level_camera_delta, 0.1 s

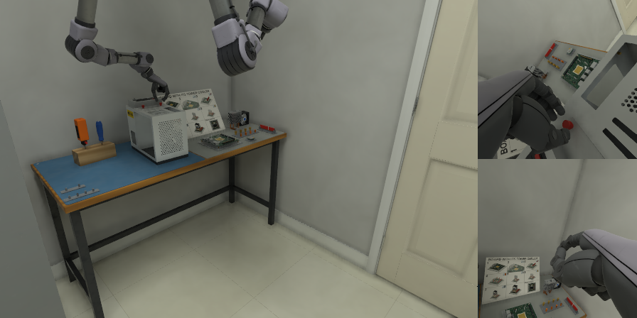R 33 22 1319, -43 79 43, 2 -47 88, 0, tips 33 78 95, 26 110 121, 5 40 64, -11 38 58, -27 36 55. L -420 313 1585, -11 99 13, -87 -4 -48, 20, tips 15 -29 124, 22 -64 125, 5 -65 125, -11 -40 66, -27 -37 59. Base. Camera 1353, 0 38 92, 100 -1 0

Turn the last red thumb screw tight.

R500500500t500500500i500500500m500500500r500500500l500499501 L501504500501500500501t500500500i500500500m500500500r500500500l500500499 B500500500
